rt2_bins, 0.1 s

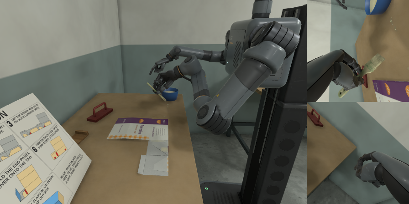R 514 -515 131, 18 3 -98, 97 16 18, 0, tips 35 77 95, 30 110 121, 6 40 65, -13 37 59. L 470 -61 146, 60 41 -68, -58 81 -3, 7, tips 17 -34 124, 25 -59 124, 6 -57 124, -14 -43 56. Base. Camera 358 841 440, 13 -92 -37, -99 -14 -1

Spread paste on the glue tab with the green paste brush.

0 128 128 128 128 128 128 255 128 128 128 128 128 128 128 128 128 128 128 128 128 110 129 129 127 115 255 128 128 128 128 128 128 128 128 128 128 128 128 128 128 128
